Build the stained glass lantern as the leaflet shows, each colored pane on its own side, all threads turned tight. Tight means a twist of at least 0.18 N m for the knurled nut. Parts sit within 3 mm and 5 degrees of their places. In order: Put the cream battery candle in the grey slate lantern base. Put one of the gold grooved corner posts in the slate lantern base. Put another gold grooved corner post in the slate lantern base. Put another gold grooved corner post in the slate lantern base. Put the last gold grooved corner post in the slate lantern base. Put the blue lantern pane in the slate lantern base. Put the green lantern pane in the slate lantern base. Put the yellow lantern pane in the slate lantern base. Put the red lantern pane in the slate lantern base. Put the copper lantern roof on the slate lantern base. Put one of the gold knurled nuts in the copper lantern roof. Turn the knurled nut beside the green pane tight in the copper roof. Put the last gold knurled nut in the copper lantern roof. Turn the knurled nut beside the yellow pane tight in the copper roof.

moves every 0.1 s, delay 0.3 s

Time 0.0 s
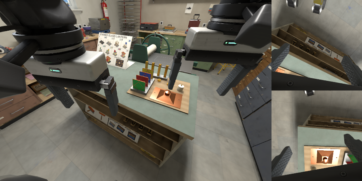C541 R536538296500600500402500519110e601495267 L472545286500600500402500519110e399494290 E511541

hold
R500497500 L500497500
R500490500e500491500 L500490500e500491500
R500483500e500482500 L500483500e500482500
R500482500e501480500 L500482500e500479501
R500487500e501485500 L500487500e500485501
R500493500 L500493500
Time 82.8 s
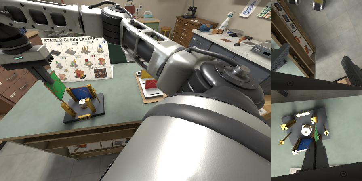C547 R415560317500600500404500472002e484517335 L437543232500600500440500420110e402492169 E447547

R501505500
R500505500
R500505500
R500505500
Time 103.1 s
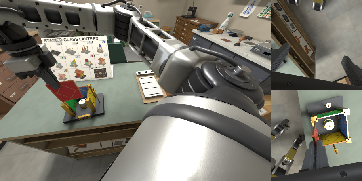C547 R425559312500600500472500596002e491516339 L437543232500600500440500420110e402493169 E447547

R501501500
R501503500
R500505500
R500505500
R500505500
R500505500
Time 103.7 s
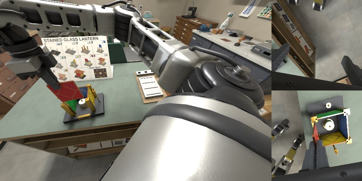C547 R425560312500600500472500596002e491517340 L437543232500600500440500420110e402493169 E447547

R500505500
R500505500
R500506500
R500506500
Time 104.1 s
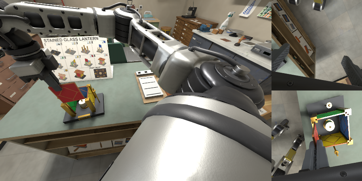C547 R425562312500600500472500596002e491518340 L437543232500600500440500420110e402493169 E447547

R500505500
R500504500
hold
hold
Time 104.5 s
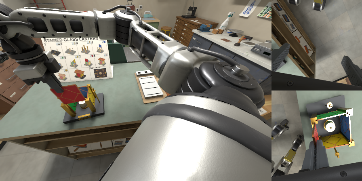C547 R425565312500600500472500596002e491519340 L437543232500600500440500420110e402493169 E447547

R500500500
hold
R500502500
R500510500
R500520500
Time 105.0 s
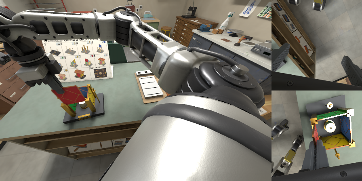C547 R425566312500600500472500596002e491520340 L437543232500600500440500420110e402493169 E447547

R500527500
R501530500
R501529500
R500526500
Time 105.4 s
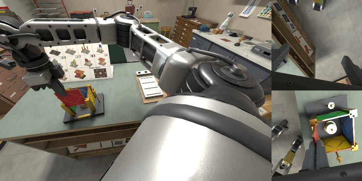C547 R425572312500600500472500596002e491522341 L437543232500600500440500420110e402493169 E447547

R500522500
R500518500
R500513500
R500510500500500500514
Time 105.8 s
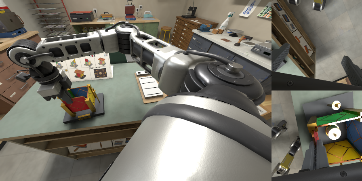C547 R425584312500600500472500596002e491528341 L437543232500600500440500420110e402493169 E447547

R500506500
hold
R500500500
hold
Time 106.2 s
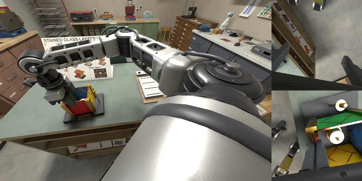C547 R425589312500600500472500596016e491531341 L437543232500600500440500420110e402493169 E447547

hold
R500489500
R501478500
R506469502
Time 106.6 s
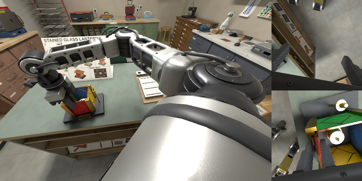C547 R425589312500600500472500596016e491531341 L437543232500600500440500420110e402493169 E447547

R514467505500501500540
R528472511500505500500
R541481515500510500500
R549492517500513499500
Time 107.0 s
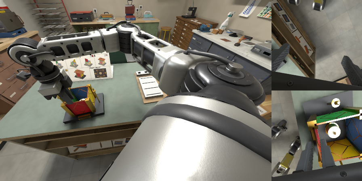C547 R427580313500600500473500596016e492527342 L437543232500600500440500420110e402493169 E447547

R552500518500515499500
R552506518499516500500e555502512
R552509518499517500500e558503508
R552510518500518499500
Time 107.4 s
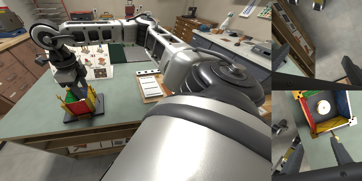C547 R447573320500600501490499600056e513524350 L437543232500600500440500420110e402493169 E447547

R552510518500518499500
R552510518500519499500
R552510518500520499500
R551511517500520499500
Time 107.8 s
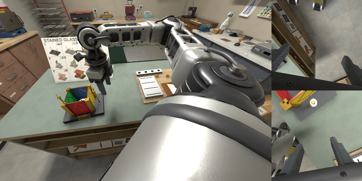C547 R467576327499600500513500599056e532525352 L437543232500600500440500420110e402493169 E447547

R551511517500520500500
R551510518500521500500
R551509518500521499500
R551510518500520499500
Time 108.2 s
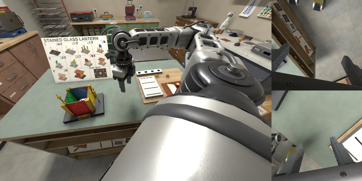C547 R489581335500600500541500591056e557528347 L437543232500600500440500420110e402493169 E447547

R551510518500520500500e543502462
R552510518500520500500e537504459 Le499501500
R551510518500520499500
R551510518500519499500
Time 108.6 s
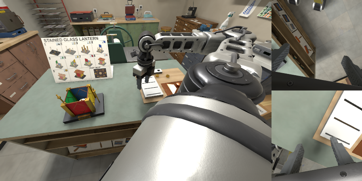C547 R514585343500600500570500572056e585529328 L437543232500600500440500420110e402493169 E447547

R551510518500518499500
R551510518500517500500e516502467
R551510518500517500500e513503471 Le502497499
R550509518501515500500e509501477
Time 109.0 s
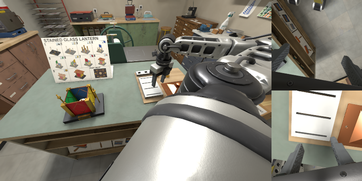C547 R533589350500600500585500552056e594530316 L437543232500600500440500420110e401493169 E447547

R547509517501513499500e507501481
R542508514500512499500
R535507512500510500500
R528505510500506500500
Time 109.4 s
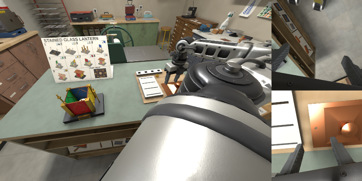C547 R557594359500600500596500528056e601531302 L437543232500600500440500420110e402492169 E447547

R521504507
R511502504
R504501502
hold
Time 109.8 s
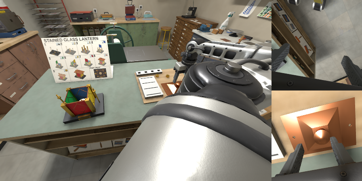C547 R569596363499600500598501519056e601531299 L437543232500600500440500420110e402492169 E447547

R500500500
R500501500
R499507500
R499514501
R500517501e499504503
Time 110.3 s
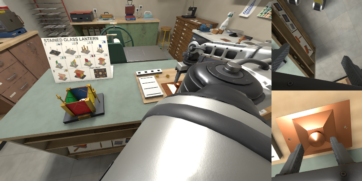C547 R571597364500600500598500519056e601531299 L437543232500600500440500420110e402492169 E447547

R500517500e499506502
R500514500
R500511500
R500507500
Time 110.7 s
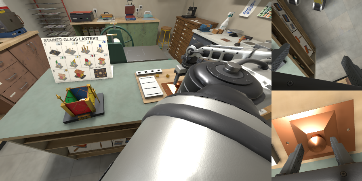C547 R571602364500600500598500519056e601531300 L437543232500600500440500420110e402492168 E447547

hold
hold
R500499500500500500460
R500500500500500500460
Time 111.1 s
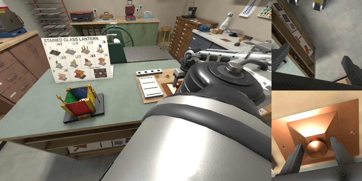C547 R571607364500600500598500519056e601533301 L437543232500600500440500420110e402492169 E447547

R500500499500500500461
hold
R500500500
hold
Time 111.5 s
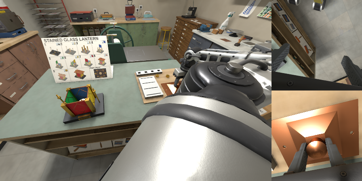C547 R571607364500600500598500519037e601533301 L437543232500600500440500420110e402492169 E447547

hold
R499489500
R496478499
R488471497e501496498
R479467494e500499500
R468468491
R459471490500499500500
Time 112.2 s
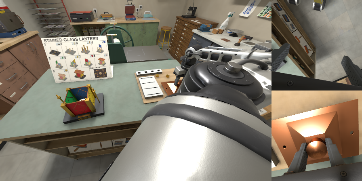C547 R570602364500600500598500519037e601531300 L437543232500600500440500420110e402492168 E447547

R452476488
R449479487500499500500e492499523
R449483486500499500500e488502528
R448485486e484502532
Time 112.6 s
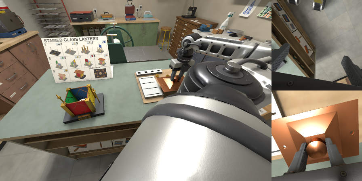C547 R557589360500600500598500519037e600530302 L437543232500600500440500420110e402492169 E447547

R448486486500499500500e480500536
R448486487e475499538
R448486486499499501500e470500539
R447486486499499501500
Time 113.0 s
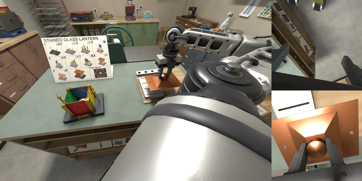C547 R535581354500600500598500520037e595530314 L437543232500600500440500420110e402492169 E447547

R447487486500499500500
R448487486500499500500
R448486486500498501500
R448486487
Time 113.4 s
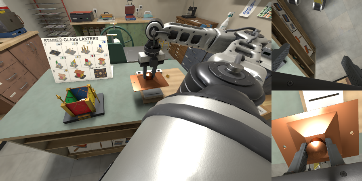C547 R510575347500600500598500522037e577529335 L437543232500600500440500420110e402492169 E447547

R448486486500499500500
R447486486500499500500
R447486486500498500500
R448486486500497501500e443489508
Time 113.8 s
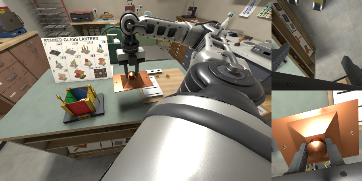C547 R488570342500600500597500524037e555528348 L437543232500600500440500420110e402492169 E447547

R449486486e445488503
R448486486e446490499
R447488486e444490494
R447490486
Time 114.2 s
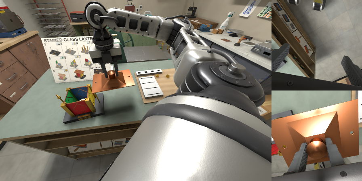C547 R465564335500600500596500527037e531524352 L437543232500600500440500420110e402492169 E447547

R449495487
R452500487
R460510490
R469518493
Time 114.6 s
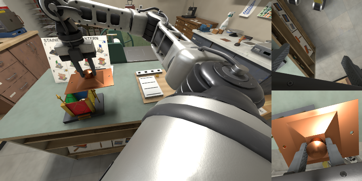C547 R445559330501600500596500527037e513521349 L437543232500600500440500420110e402492169 E447547

R482521496
R492519498
R498512500
hold
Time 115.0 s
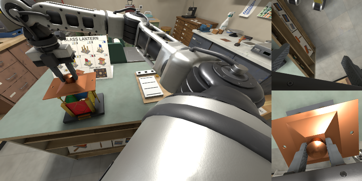C547 R428563325500600500596500527037e496521343 L437543232500600500440500420110e402492169 E447547

hold
hold
R500500501
R500502501
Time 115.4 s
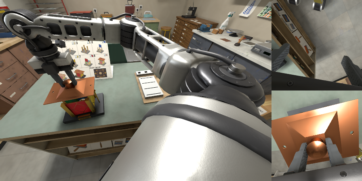C547 R425568325500600500596500527037e495524343 L437543232500600500440500420110e402492169 E447547

R500504501
R500505500
R500505500
R500504500
R500504500
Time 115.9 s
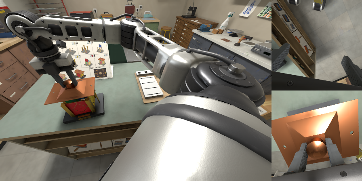C547 R425569325500600500596500527037e495524343 L437543232500600500440500420110e402492169 E447547

R500505500
R500505500
R500504500
R500504500
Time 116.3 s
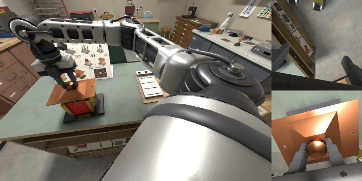C547 R425572325500600500596500527037e495525343 L437543232500600500440500420110e402492169 E447547

R500504500
R500505500
R501505500
R501505500
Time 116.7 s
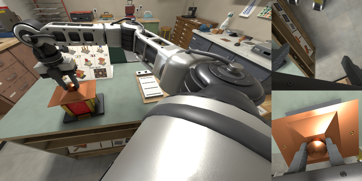C547 R425574325500600500596500527037e495526343 L437543232500600500440500420110e402492169 E447547

R500504500
R500504500500499500515
hold
hold
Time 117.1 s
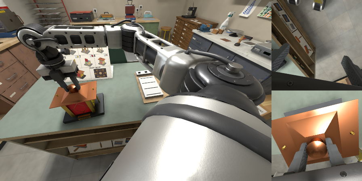C547 R425577325500600500596500527037e495528343 L437543232500600500440500420110e402492169 E447547

hold
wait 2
R500489500
R501478500
R506471504500499500500
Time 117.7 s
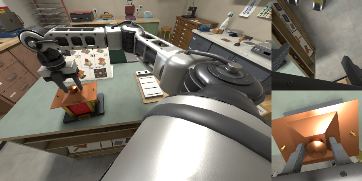C547 R425578325500600500596500528052e495528344 L437543232500600500440500420110e402492169 E447547

R515472509500497500490
R529483518500490500500
R540496524500481500500
R545507528500475499500
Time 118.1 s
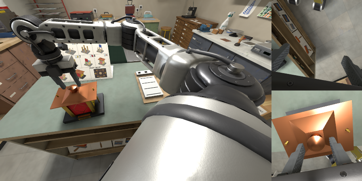C547 R427568326500600500596500529051e498523345 L437543232500600500440500420110e402492169 E447547

R546512528500473499500
R545515528500471500500
R545516527500468500500
R544517527500466499500
